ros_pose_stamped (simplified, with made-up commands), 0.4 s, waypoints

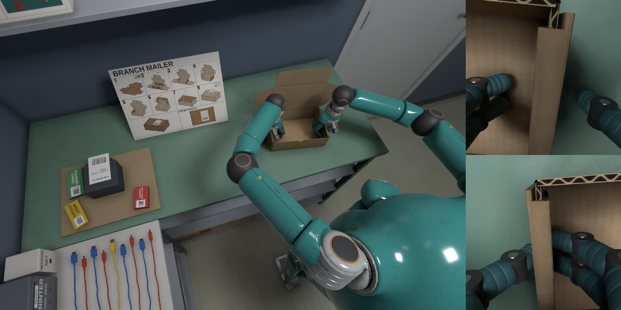R 498 -66 34, -1 -1 -100, 18 98 -1, 4, tips 0 -10 143, 12 12 145, -12 12 145. L 545 162 18, 1 -4 -100, 12 99 -4, 57, tips 0 37 146, 12 -35 146, -12 -39 147. Base. Camera 41 486 959, 44 -14 -89, -28 -96 1
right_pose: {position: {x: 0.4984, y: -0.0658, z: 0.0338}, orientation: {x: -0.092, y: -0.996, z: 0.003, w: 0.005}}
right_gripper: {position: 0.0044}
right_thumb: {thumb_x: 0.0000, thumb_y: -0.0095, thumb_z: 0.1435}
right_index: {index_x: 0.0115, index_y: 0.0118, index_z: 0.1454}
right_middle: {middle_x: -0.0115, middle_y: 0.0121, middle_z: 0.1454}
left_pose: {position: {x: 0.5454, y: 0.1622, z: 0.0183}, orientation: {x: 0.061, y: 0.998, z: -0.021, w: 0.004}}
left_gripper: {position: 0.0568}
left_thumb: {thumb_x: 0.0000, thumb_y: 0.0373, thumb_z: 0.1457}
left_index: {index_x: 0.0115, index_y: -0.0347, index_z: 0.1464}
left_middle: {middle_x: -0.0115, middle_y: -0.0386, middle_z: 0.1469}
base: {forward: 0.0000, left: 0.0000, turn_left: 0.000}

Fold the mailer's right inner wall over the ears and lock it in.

right_pose: {position: {x: 0.4993, y: -0.0686, z: 0.0340}, orientation: {x: -0.094, y: -0.996, z: 0.004, w: 0.004}}
right_gripper: {position: 0.0138}
right_thumb: {thumb_x: 0.0000, thumb_y: -0.0146, thumb_z: 0.1435}
right_index: {index_x: 0.0115, index_y: 0.0172, index_z: 0.1460}
right_middle: {middle_x: -0.0115, middle_y: 0.0176, middle_z: 0.1461}
left_pose: {position: {x: 0.5436, y: 0.1635, z: 0.0060}, orientation: {x: 0.061, y: 0.998, z: -0.009, w: -0.001}}
left_gripper: {position: 0.0598}
left_thumb: {thumb_x: 0.0000, thumb_y: 0.0378, thumb_z: 0.1454}
left_index: {index_x: 0.0115, index_y: -0.0426, index_z: 0.1484}
left_middle: {middle_x: -0.0115, middle_y: -0.0365, middle_z: 0.1479}
base: {forward: 0.0000, left: 0.0005, turn_left: -0.001}
